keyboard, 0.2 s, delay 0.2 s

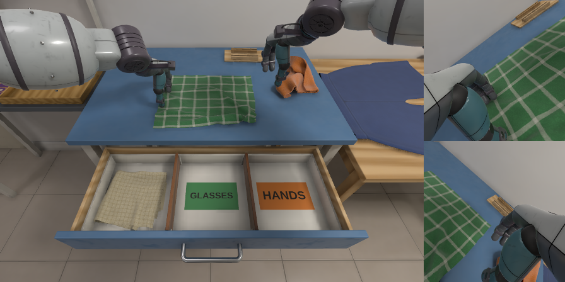R 196 369 592, 2 100 1, -22 -1 98, 62, tips 22 17 153, 30 99 155, 6 99 154. L -172 464 605, 0 100 0, -6 0 -100, 62, tips 21 -17 153, 29 -99 155, 6 -99 155. Base. Head 0 50. Camera 599, 0 77 64, 100 0 0

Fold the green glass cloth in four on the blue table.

R> a30 f24 w1 e5
